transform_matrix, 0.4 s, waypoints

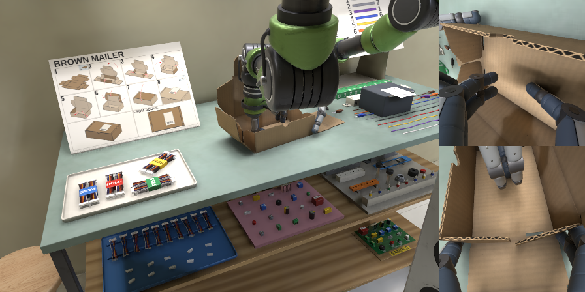R 506 -51 23, -5 64 -76, 100 8 1, 126, tips 0 -76 143, 12 75 144, -12 70 145. L 498 48 35, 20 -56 -81, -11 81 -58, 40, tips 0 29 145, 12 -28 147, -12 -28 147. Base. Camera -289 479 443, 84 -27 -47, -34 -94 -8
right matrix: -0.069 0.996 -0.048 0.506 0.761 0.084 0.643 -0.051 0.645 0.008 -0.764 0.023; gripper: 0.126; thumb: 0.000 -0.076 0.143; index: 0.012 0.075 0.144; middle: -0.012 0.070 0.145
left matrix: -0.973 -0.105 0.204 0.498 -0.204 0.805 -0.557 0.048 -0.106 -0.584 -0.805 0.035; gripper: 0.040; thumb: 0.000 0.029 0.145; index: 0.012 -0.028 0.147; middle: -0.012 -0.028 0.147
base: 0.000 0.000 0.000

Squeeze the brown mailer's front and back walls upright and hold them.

right matrix: -0.076 0.996 -0.053 0.506 0.758 0.092 0.646 -0.048 0.648 0.009 -0.762 0.024; gripper: 0.125; thumb: 0.000 -0.071 0.146; index: 0.012 0.068 0.148; middle: -0.012 0.088 0.137
left matrix: -0.974 -0.105 0.201 0.495 -0.203 0.794 -0.573 0.046 -0.099 -0.599 -0.795 0.021; gripper: 0.065; thumb: 0.000 0.054 0.147
